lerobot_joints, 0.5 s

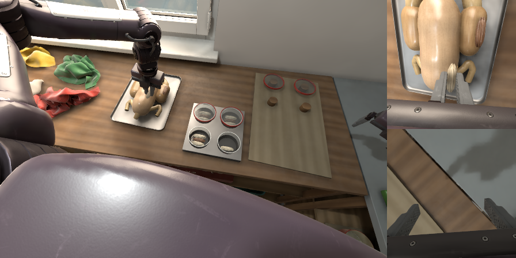R joints 99 60 -119 71 -58 1 131, 580 -500 123, 25 -13 -96, -48 -88 0, 110. L joints 104 50 -124 93 -74 -1 136, 491 355 116, -1 21 -98, 8 -98 -21, 14. Torso joints 750. Base. Camera 117 22 661, 44 16 -89, 34 -94 0
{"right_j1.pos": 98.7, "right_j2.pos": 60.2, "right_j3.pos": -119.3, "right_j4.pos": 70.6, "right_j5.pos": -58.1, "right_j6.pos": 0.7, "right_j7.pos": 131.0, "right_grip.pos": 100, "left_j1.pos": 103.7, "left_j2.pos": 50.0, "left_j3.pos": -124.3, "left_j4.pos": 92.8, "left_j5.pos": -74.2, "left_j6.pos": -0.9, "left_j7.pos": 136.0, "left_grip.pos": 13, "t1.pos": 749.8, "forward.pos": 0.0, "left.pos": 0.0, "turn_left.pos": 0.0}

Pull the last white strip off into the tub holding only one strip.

{"right_j1.pos": 98.7, "right_j2.pos": 60.2, "right_j3.pos": -119.3, "right_j4.pos": 70.6, "right_j5.pos": -58.1, "right_j6.pos": 0.7, "right_j7.pos": 131.0, "right_grip.pos": 100, "left_j1.pos": 103.9, "left_j2.pos": 40.1, "left_j3.pos": -122.0, "left_j4.pos": 105.8, "left_j5.pos": -72.7, "left_j6.pos": -4.5, "left_j7.pos": 131.1, "left_grip.pos": 8, "t1.pos": 749.8, "forward.pos": 0.0, "left.pos": 0.1, "turn_left.pos": 0.0}
